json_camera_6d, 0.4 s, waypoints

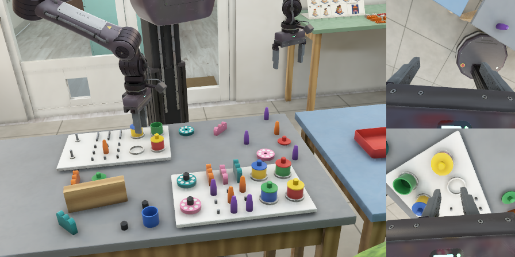R -166 -7 1265, 5 88 47, -29 47 -84, 35. L 364 -253 1513, 5 88 47, -87 27 -40, 110. Base. Camera 686, -5 -88 -47
{"right": {"position": [-0.166, -0.007, 1.265], "rotation": [0.957, 0.091, -0.276, -0.286, 0.466, -0.837], "gripper": 0.035}, "left": {"position": [0.364, -0.253, 1.513], "rotation": [0.481, 0.389, -0.785, -0.875, 0.267, -0.404], "gripper": 0.110}, "base": [0.000, 0.000, 0.000]}

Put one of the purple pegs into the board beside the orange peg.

{"right": {"position": [-0.016, -0.021, 1.275], "rotation": [0.957, 0.091, -0.277, -0.287, 0.466, -0.837], "gripper": 0.038}, "left": {"position": [0.364, -0.254, 1.514], "rotation": [0.481, 0.389, -0.786, -0.875, 0.267, -0.404], "gripper": 0.110}, "base": [0.000, 0.000, 0.000]}
